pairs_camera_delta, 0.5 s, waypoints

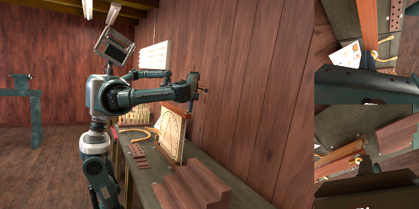R 205 37 1063, -7 98 20, 19 21 -96, 0. L 72 -50 1449, -8 97 22, -100 -8 0, 0. Base. Camera 653, 8 -98 -19

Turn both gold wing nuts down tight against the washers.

R: position x=-9 y=-14 z=+6 rotation rx=+0.7 ry=-13.3 rz=-2.5 grip=+34 | L: position x=+2 y=-14 z=+7 rotation rx=-0.4 ry=-13.7 rz=-5.0 grip=+34 | base forward=+0 left=-1 turn_left=-0.2
